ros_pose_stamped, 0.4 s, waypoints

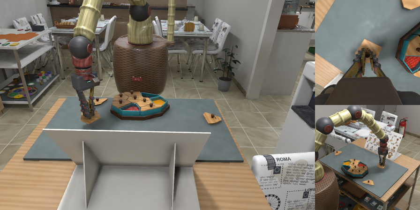R 682 -136 92, 1 0 -100, -80 60 -1, 13. Base. Camera 1496 195 599, -87 -4 -48, -7 100 3
pose: {position: {x: 0.6824, y: -0.1364, z: 0.0924}, orientation: {x: -0.447, y: 0.895, z: -0.001, w: 0.004}}
gripper: {position: 0.0128}
base: {forward: 0.0000, left: 0.0000, turn_left: 0.000}

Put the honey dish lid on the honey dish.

pose: {position: {x: 0.6334, y: -0.0663, z: 0.1230}, orientation: {x: -0.443, y: 0.896, z: 0.002, w: 0.005}}
gripper: {position: 0.0000}
base: {forward: 0.0007, left: -0.0002, turn_left: 0.000}
